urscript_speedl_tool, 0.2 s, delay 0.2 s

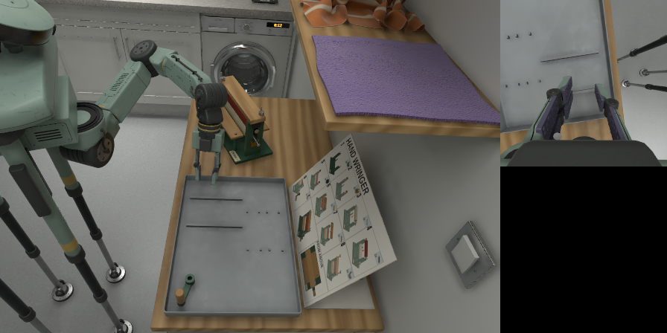R -82 749 694, -4 95 -32, -99 0 14, 37. Base. Camera 890, 5 71 70, 100 -7 0

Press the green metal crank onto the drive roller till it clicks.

speedl(in_tool([0.227, -0.033, 0.176, -0.06, 0.18, 0.16]), a=5)
rq_move(175)
set_base([0.000, 0.000, 0.00])
